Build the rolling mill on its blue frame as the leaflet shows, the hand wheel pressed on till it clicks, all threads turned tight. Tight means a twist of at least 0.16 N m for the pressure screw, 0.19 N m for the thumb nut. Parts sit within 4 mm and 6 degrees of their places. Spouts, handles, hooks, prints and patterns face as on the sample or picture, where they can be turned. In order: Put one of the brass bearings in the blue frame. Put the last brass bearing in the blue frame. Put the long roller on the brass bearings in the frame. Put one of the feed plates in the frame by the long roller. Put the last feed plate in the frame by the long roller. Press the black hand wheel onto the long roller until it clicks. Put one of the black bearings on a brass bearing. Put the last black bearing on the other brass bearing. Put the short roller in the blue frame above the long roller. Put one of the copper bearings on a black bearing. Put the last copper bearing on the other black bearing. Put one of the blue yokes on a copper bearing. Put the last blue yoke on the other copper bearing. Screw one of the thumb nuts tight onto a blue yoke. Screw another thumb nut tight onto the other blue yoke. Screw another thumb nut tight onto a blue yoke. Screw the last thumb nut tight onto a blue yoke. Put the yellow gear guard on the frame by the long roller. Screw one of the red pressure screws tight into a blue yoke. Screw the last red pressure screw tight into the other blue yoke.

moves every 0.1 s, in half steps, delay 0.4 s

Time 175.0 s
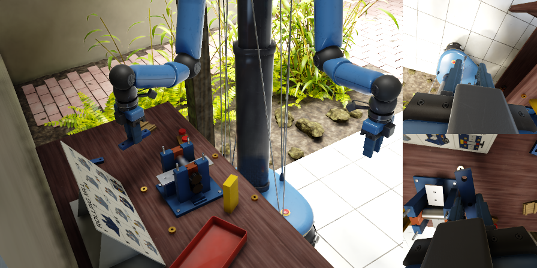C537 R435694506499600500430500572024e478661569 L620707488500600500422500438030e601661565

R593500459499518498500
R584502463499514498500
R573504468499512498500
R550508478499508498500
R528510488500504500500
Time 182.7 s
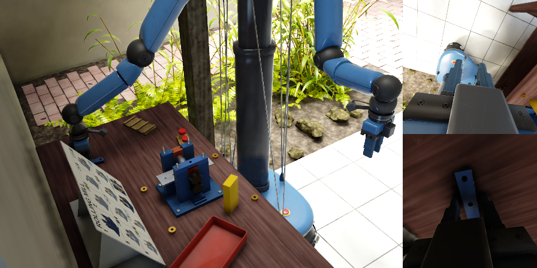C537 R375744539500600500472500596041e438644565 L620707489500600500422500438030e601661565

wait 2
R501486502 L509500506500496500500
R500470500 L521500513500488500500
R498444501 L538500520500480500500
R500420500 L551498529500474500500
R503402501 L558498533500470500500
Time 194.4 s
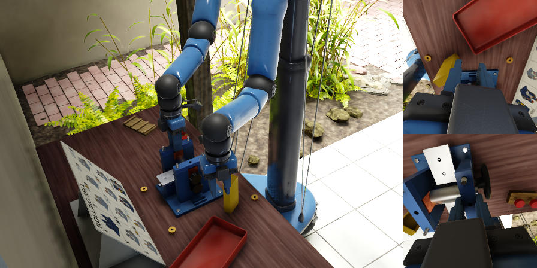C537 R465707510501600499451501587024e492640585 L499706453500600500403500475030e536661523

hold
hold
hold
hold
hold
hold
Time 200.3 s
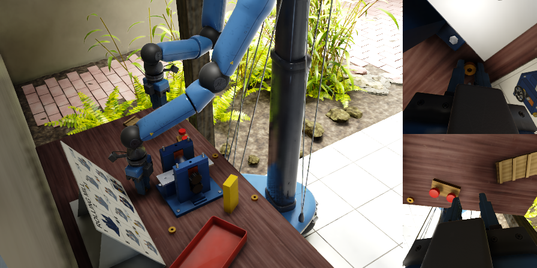C537 R446707570500600500426500568035e500661628 L433744498501600500459500409022e500650523

L502474499
L508454497
L516434494
L527420489
L537414483500500500500
L543412481
L544414480
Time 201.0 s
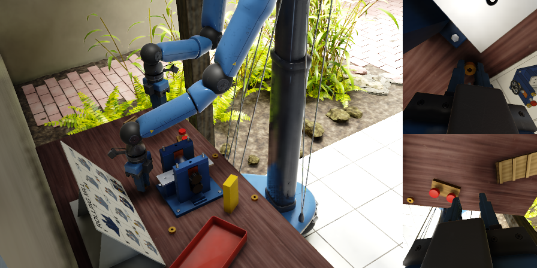C537 R446707570500600500426500568035e500661628 L434738498500600500459500409022e504652524

L549416477
L554420473501502497500
L562430471
L570442468500502500500
L572460467500502500500
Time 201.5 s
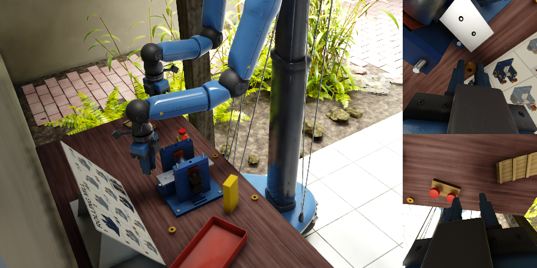C537 R446707570500600500426500568035e500661628 L443715494499600499459499409022e516658527

L564478469
L548492478
L527502487499502498500
L513504494
hold
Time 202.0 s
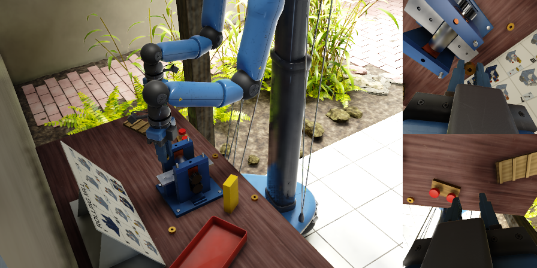C537 R446707570500600500426500568035e500661628 L460698486499600500457499410022e526660527

L500500500
hold
L500500500
L499506498
L498512497503500501500
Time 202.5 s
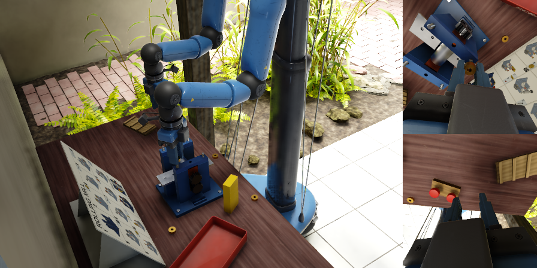C537 R446707570500600500426500568035e500661628 L467697482500600499456499410022e529661528

L499516498
L499518498
L502518499
L500516500
L500508500
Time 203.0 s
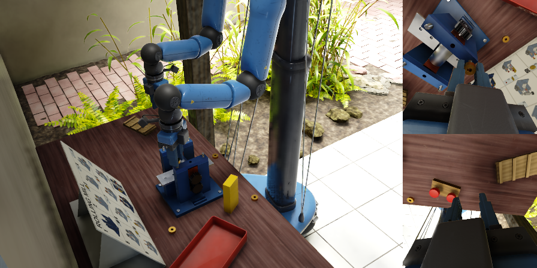C537 R446707570500600500426500568035e500661628 L467699482500600501456501410022e529661528

hold
hold
L500508500500546500500
L500508500500592500500
L500508500500610500500
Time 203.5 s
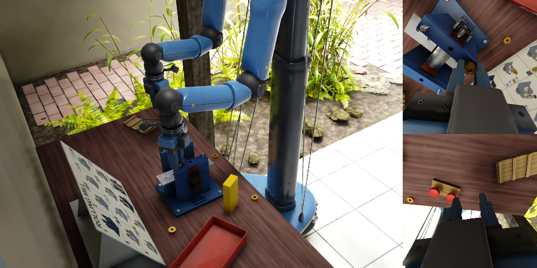C537 R447706570500600500426500568035e500661628 L467702482500600500456500410022e530661528

L500508500500612500500
L500508500500610500500
L500508500500610500500
L500508500500610500500
L500508500500610500500
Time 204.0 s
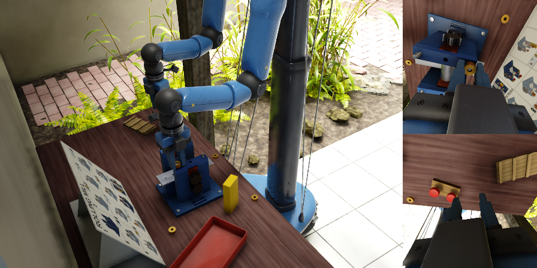C537 R447706570500600500426500568035e500661628 L467702482500600500411500455022e530661528

L500508500500612500500
L500508500501612502500
L500508500501610502500
L500508500500610500500
L500508500500610500500
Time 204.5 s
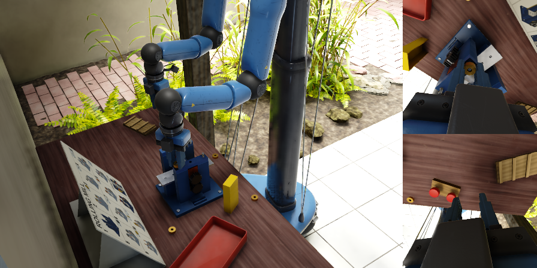C537 R447706570500600500426500568035e500661628 L467702482500600500416500554022e530661528

L500508500500610500500
L499508498500610500500
L499508498500612500500
L499508498500612500500
L499508498501610502500
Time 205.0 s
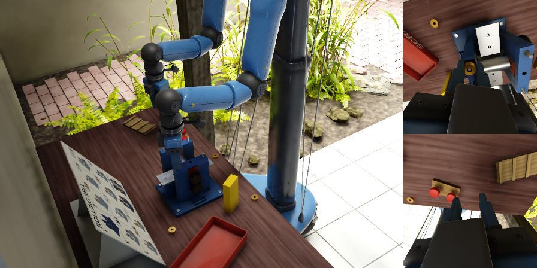C537 R447706570500600500426500568035e500661628 L467702481500600500503500600022e530661528

L500508500501610502500
L500508500500610500500
L500508500500610500500
L500508500500604500510
L500508500500574500509
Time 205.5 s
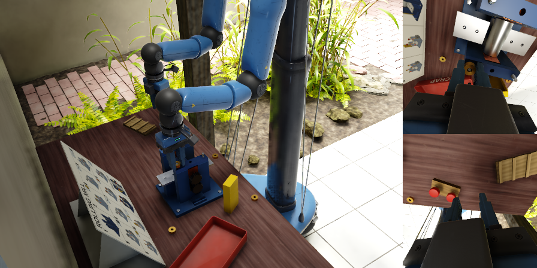C537 R447706570500600500426500568035e500661628 L467702481500600501588500548022e530661528

L500508500500538500500
L499504498501510502500
L500500500500488500500
L500498500500446500500
L501498502500410500500
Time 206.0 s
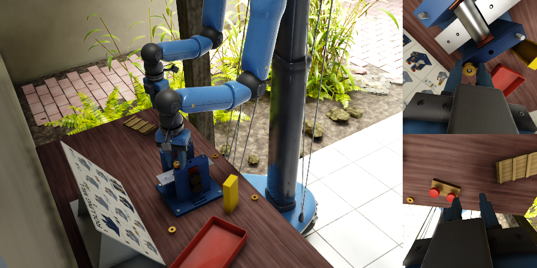C537 R447707570500600500426500568035e500661628 L467703482500600501594500466032e530661528

L501498502500394500500
L500498500500390500500
L500498500500390500500
L500500500499390498500
L500500500499390498500
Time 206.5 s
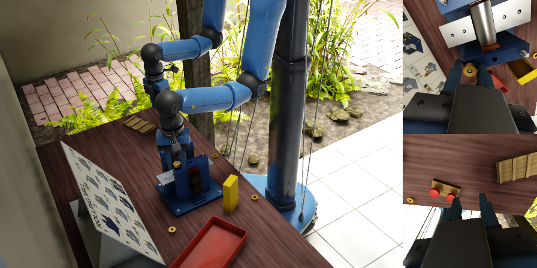C537 R446706570500600500426500568035e500661628 L467703481500600501599500511031e530661528

L500498500500390500500
L500498500500390500500
L500500500500390500500
L500500500500390500500
L501498502500390500500
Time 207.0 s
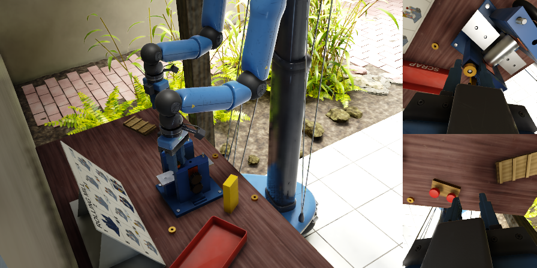C537 R446707570500600500426500568035e500661628 L467703481500600500540500591031e530661528

L500498500500390500500
L500500500500392500500
L500500500500390500500
L500498500500390500500
L500498500500390500500
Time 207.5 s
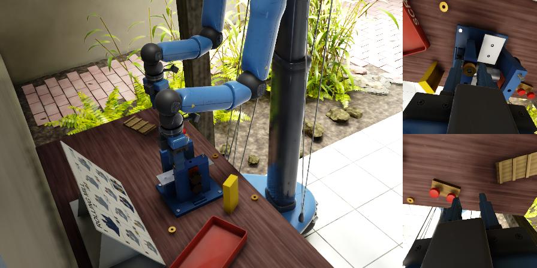C537 R446707570500600500426500568035e500661628 L467703481500600500441500581031e530661528

L501498502500390500500
L501498502500392500500
L500500500500392500500
L500500500500390500500
L500498500500390500500
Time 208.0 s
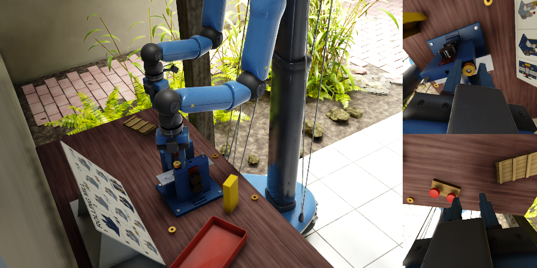C537 R446707570500600500426500568035e500661628 L467703481501600500401501490031e530661528

L500498500500390500500
L500498500500390500500
L500498500500390500500
L500500500500398500494
L500500500500434500500
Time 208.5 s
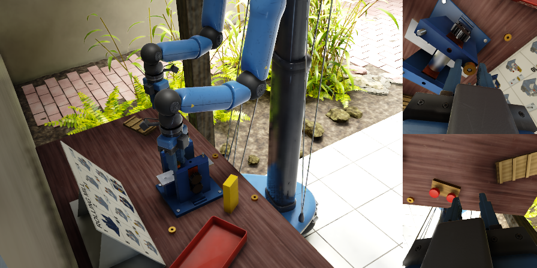C537 R446707570500600500426500568035e500661628 L467702482501600501458501409031e530661528

L502500499500472500500
hold
hold
L501498502500500500494
hold
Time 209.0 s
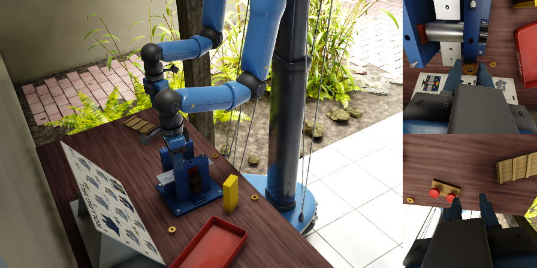C537 R446707570500600500426500568035e500661628 L467702481500600501537501407031e530661528

hold
hold
L500500500500500500494
L500500500500508500500
L500500500498548501500
L500500500498588501500
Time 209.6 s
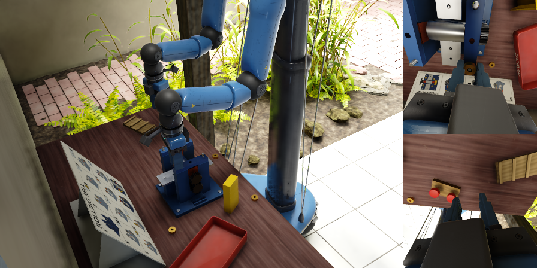C537 R446707570500600500426500568035e500661628 L467702481500600501539501408022e530661528

L500500500500606500500
L500500500500608500500
L500500500500610500500
L500500500500610500500
L500500500500610500500
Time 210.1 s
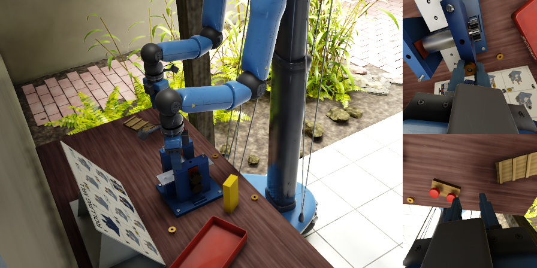C537 R446707570500600500426500568035e500661628 L467702481500600501495501400022e530661528

L500500500500610500500
L500500500500610500500
L499500498500610500500
L499500498501610502500
L499500498501610502500
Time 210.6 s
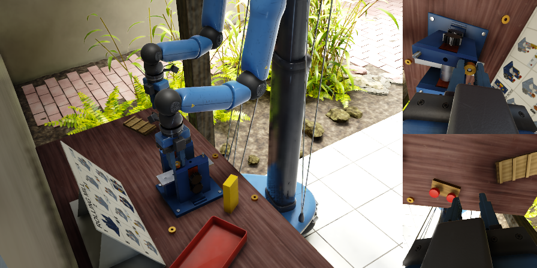C537 R446707570500600500426500568035e500661628 L467703482500600500411501453022e530661528

L499500498500610500500
L499500498498610501500
L499500498501610502500
L499500498501610502500
L499500498501610502500
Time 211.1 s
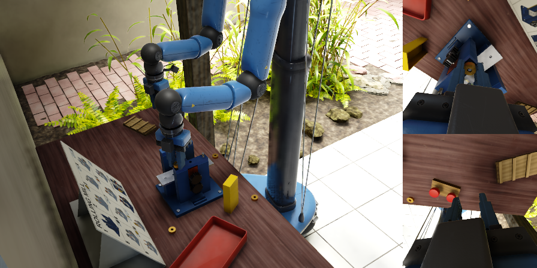C537 R447706570500600500426500568035e500661628 L467703482500600500415500553022e530661528

L497500499500610500500
L497500499498610501500
L498500501501610502500
L498500501501610502500
L498500501501610502500
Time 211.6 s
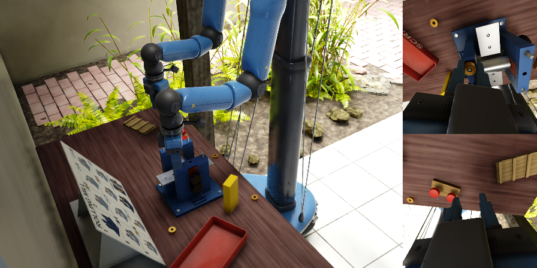C537 R447706570500600500426500568035e500661628 L467703481500600500503500600022e530661528

L498500501500608500500
L498500501499610503500
L498500501501610502500
L500500500500604500510
L500500500501572502509
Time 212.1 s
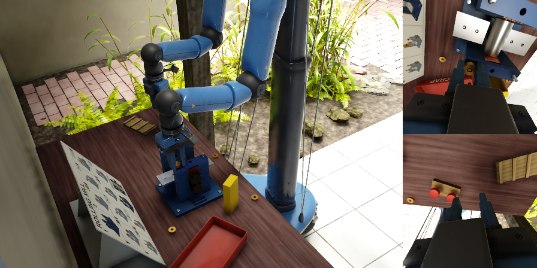C537 R447707570500600500426500568035e500661628 L467703481500600500588500548022e530661528

L500500500501536502500
L500500500500508500500
L500498500500486500500
L500498500500446500500
L501500502500410500500
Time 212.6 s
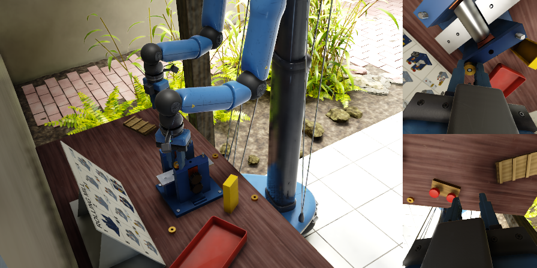C537 R446707570500600500426500568035e500661628 L467703481500600501594500466029e530661528

L501500502500394500500
L500500500500390500500
L500500500500390500500
L500500500500392500500
L500498500502392499500
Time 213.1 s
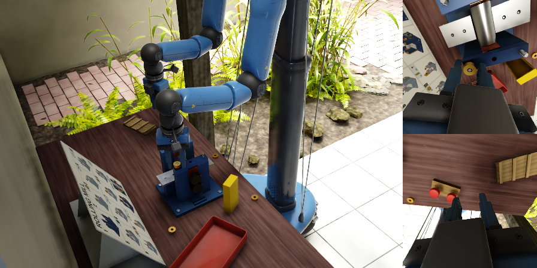C537 R446707570500600500426500568035e500661628 L467703481500600501599500511031e530661528

L500498500502390499500
L500500500499390498500
L500500500499390498500
L501500502500390500500
L501500502500390500500
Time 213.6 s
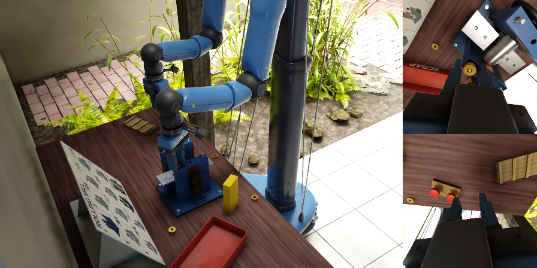C537 R446707570500600500426500568035e500661628 L467703481499600501541500591031e530661528

L500500500500390500500
L500498500500390500500
L500498500500390500500
L500500500500392500500
L500500500500392500500
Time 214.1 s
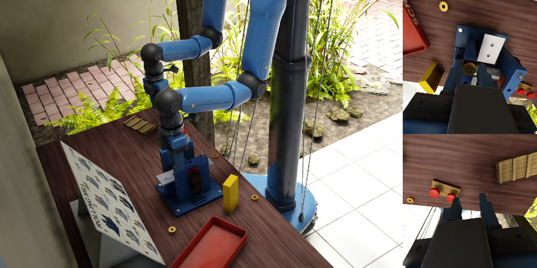C537 R446707570500600500426500568035e500661628 L467703482500600500441500581031e530661528

L502500499500390500500
L502500499500390500500
L500498500500390500500
L500498500500390500500
L500500500500390500500
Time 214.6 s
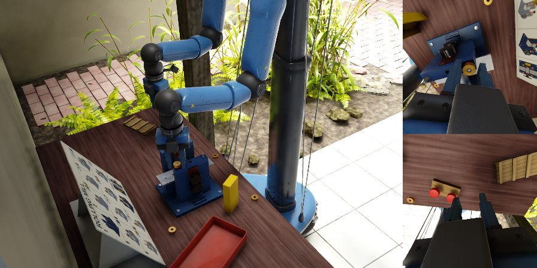C537 R446707570500600500426500568035e500661628 L467703481500600500400500490031e530661528

L501500502500390500500
L501500502500390500500
L500500500500390500500
L500498500500398500494
L500498500500434500500
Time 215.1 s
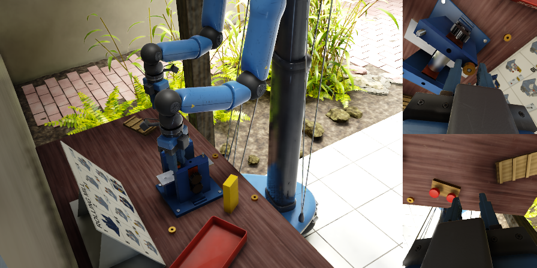C537 R446707570500600500426500568035e500661628 L467703481500600501458501409031e530661528

L500500500500474500500
L500500500500492500500
hold
L500500500500500500494
hold
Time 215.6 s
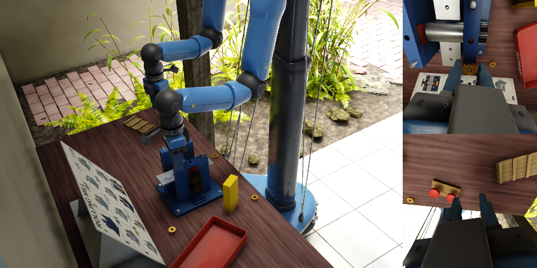C537 R446707570500600500426500568035e500661628 L467703481500600501538501407031e530661528

L500500500500502500494
hold
hold
L500500500500546500500
L500500500500592500500
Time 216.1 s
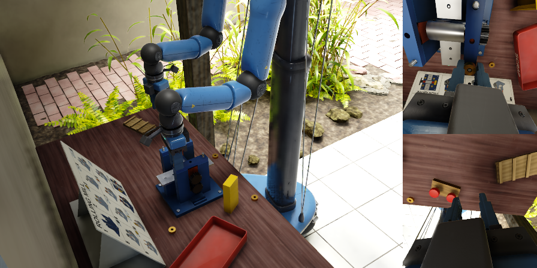C537 R446707570500600500426500568035e500661628 L467703481500600501539501408022e530661528

L500500500500608500500
L500500500500610500500
L500500500500610500500
L500500500501610502500
L500500500501610502500
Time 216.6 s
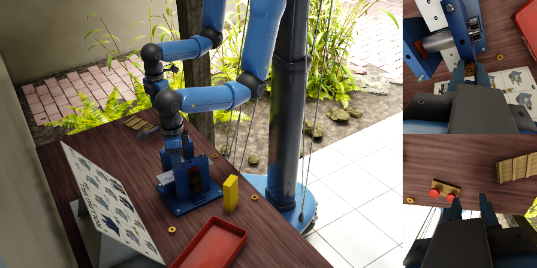C537 R446707570500600500426500568035e500661628 L467703481500600501496501400022e530661528

L500500500500610500500
L500500500498610501500
L499500498501610502500
L499500498500610500500
L499500498498610501500
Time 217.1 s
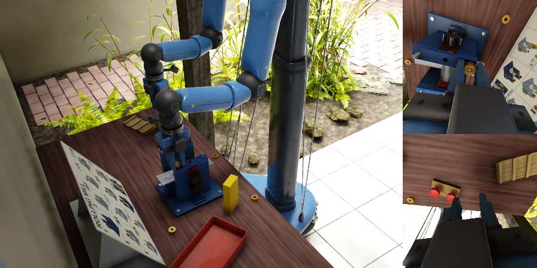C537 R446707570500600500426500568035e500661628 L467703482500600500411501454022e530661528

L499500498501610502500
L499500498501610502500
L499500498498608501500
L499500498498608501500
L499500498501610502500
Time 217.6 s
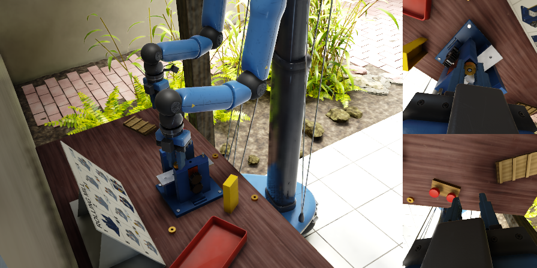C537 R447706570500600500426500568035e500661628 L467703482500600500415500553022e530661528

L499500498501610502500
L497500499500610500500
L498500501500610500500
L498500501501610502500
L498500501501610502500
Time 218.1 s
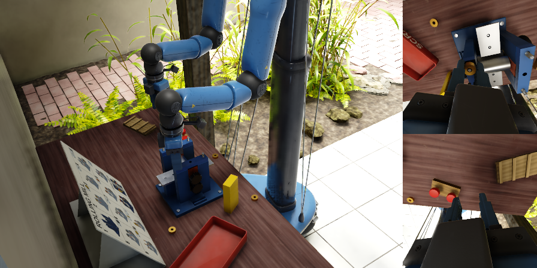C537 R447706570500600500426500568035e500661628 L467703481500600500503500600022e530661528

L498500501501610502500
L500500500501610502500
L500500500501610502500
L500500500501604502510
L498500501501572502509
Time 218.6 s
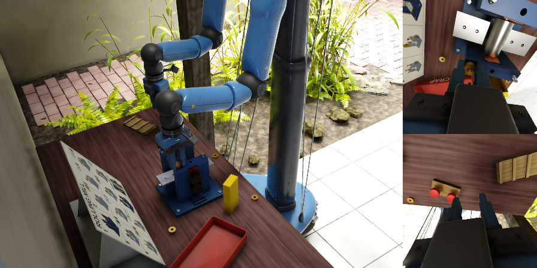C537 R447707570500600500426500568035e500661628 L467703481500600500588500548022e530661528

L498500501501536502500
L500500500498508501500
L500500500500486500500
L501500502501446502500
L500498500500410500500
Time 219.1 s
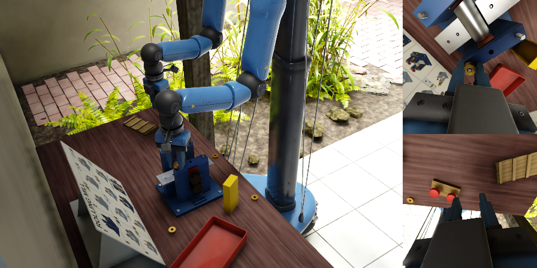C537 R446707570500600500426500568035e500661628 L467703481500600501594500466022e530661528

L500498500500394500500
L500500500500390500500
L500500500500390500500
L500500500500390500500
L500500500500390500500
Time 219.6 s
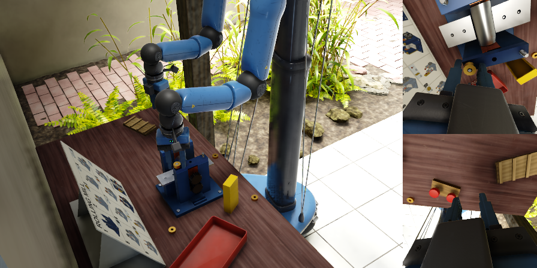C537 R446707570500600500426500568035e500661628 L467703481500600500599500511031e530661528

L501500502500390500500
L501498502500390500500
L500498500502390499500
L500500500502390499500
L500500500500390500500
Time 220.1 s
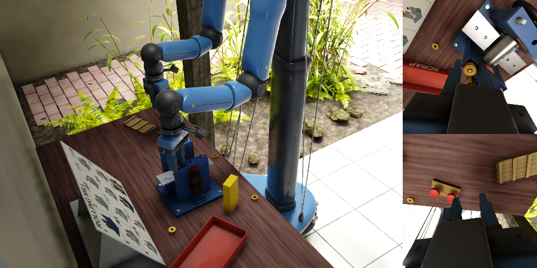C537 R446707570500600500426500568035e500661628 L467703481500600500540500592031e530661528

L500500500500390500500
L500500500500392500500
L500500500500390500500
L500498500500390500500
L502498499500390500500
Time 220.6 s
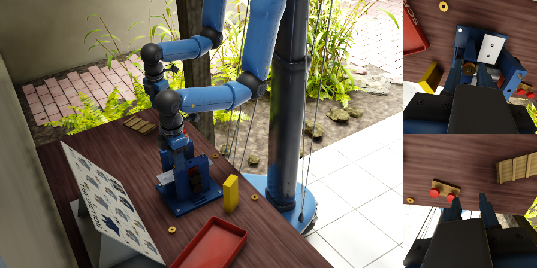C537 R446707570500600500426500568035e500661628 L467703481500600500441500581031e530661528

L500500500500390500500
L501500502500390500500
L501500502500392500500
L500500500500392500500
L500500500500390500500
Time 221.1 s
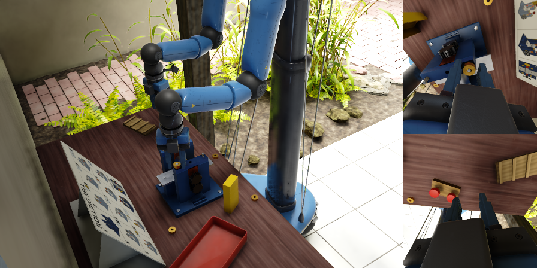C537 R446707570500600500426500568035e500661628 L467703481500600500401500490031e530661528

L500498500500390500500
L500498500500390500500
L500500500500390500500
L500500500500398500494
L501500502500434500500
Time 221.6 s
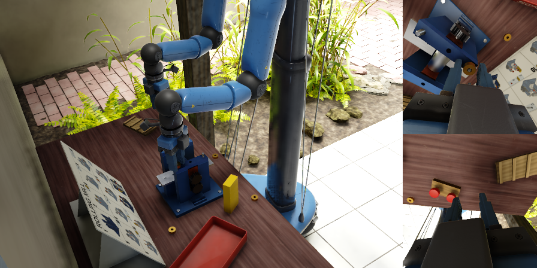C537 R446707570500600500426500568035e500661628 L467703481500600500458500409031e530661528

L500498500500472500500
hold
L500500500500500500494
hold
L501500502500500500494
